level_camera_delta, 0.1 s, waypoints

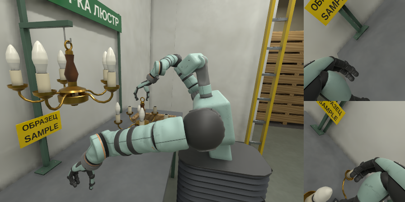R -54 200 867, 0 100 -1, -97 0 23, 46, tips 12 10 104, 20 68 105, 6 69 106. L -228 413 444, 0 100 1, 97 0 -26, 45, tips 12 -10 104, 20 -68 105, 6 -68 105. Base. Camera 498, 0 24 97, 100 -2 0

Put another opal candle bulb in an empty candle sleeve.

R492475544500502500501t500500500i500500500m500500500 L500499501500500502499t500499500i500500500m500500500 B500501500
